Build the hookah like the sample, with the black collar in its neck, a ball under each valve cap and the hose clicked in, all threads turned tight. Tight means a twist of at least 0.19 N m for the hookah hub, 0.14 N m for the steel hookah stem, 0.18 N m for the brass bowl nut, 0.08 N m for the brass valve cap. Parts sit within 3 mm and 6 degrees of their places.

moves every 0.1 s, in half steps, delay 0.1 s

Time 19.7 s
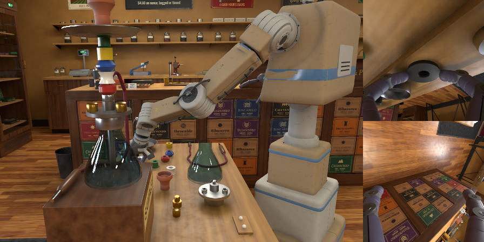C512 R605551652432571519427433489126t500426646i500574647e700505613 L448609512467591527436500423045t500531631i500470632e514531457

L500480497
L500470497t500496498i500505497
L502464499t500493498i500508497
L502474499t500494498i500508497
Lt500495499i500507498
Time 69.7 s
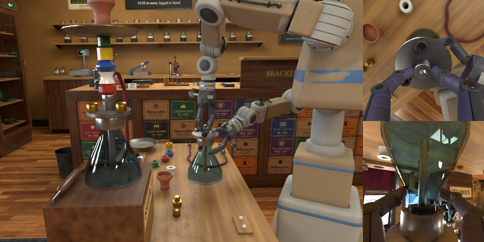C512 R524585497423546456550500413049t500466646i500532646e630546550 L524563496498600501573501568022t500519645i500480646e526461451

L497500497498600501500
L497500497500564500500
L499500498500524500500
hold
hold
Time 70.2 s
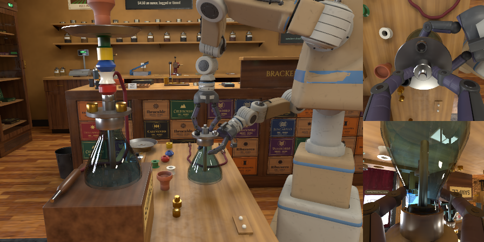C512 R524585497423546456550500413049t500466646i500532646e630547550 L523563496499600502600501504022t500519645i500480646e527458451

L502494499500500500500
hold
hold
hold
L502494499
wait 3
Lt500467482i500548467
L502500499t500483493i500527488
L500502497t500501500i500500501
L500502497t500502500i500498500
Lt500504500i500496500
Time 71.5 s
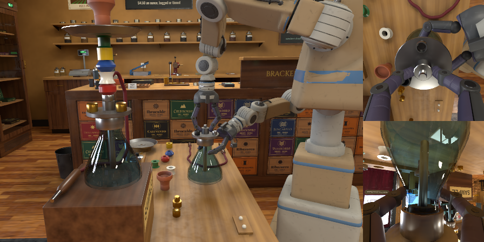C512 R524585497423546456550500413049t500466646i500532646e630547550 L523563496499600502600501504025t500521646i500479647e527458451

Lt500503500i500496500
hold
L502498499i500497500
Li500496500
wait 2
L502490499
L502480499i500497501
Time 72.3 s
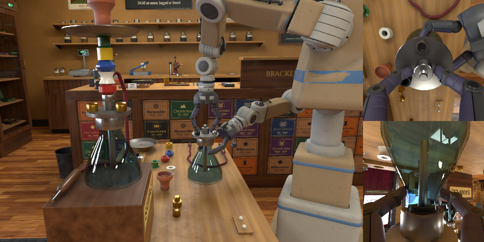C512 R524585497423546456550500413049t500466646i500532646e630547550 L523564496499600502600501504033t500524646i500475646e527459451

L502476499500482500500
L503478500500454500500i500499500
L503486503499424498500t500501500i500501500
L503492503499400498500
L501498502499388498500t500502500
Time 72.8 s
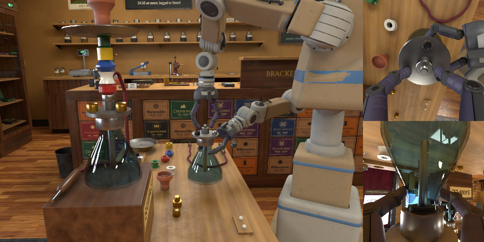C512 R524585497423546456550500413049t500466646i500532646e630547550 L523560496499600501591501542035t500525646i500473647e526459450

L503498500502384499500
L503498500502382499500
L503498500500384500500
L503498500500382500500
L502498499500382500500
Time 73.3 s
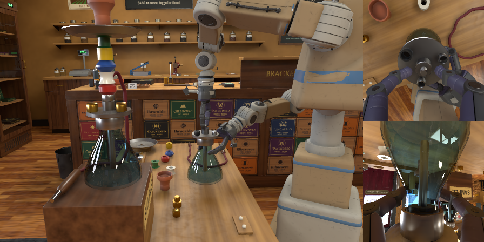C512 R524585497423546456550500413049t500466646i500532646e630547550 L523560496500600500520500598036t500527646i500474647e524464448

L502498499500380500500e495518497
L503498500500384500500e498508501
L503496500500382500500e501506504
L503496500500382500500e500500500
L502498499500380500500e500498500
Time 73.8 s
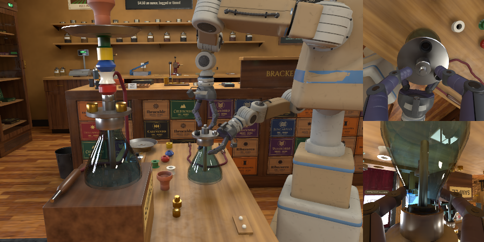C512 R524585497423546456550500413049t500466646i500532646e630547550 L523559497500600500426500567036t500527646i500474647e523468448

L502498499500382500500e500498500
L503498500500382500500e501502504
L504498499500382500500e501504504
L502496499501382502500e499502498
L502498499501382502500e499502498
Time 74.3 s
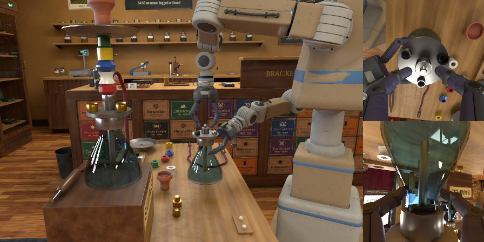C512 R524585497423546456550500413049t500466646i500532646e630547550 L523560496500600500409500458036t500527646i500474647e523468448

L502498499502382499500e500502500
L503498500502380499500e500500500
L502498499500380500500e501504504
L503496500500382500500e501502504
L503500500500386500500e501502504
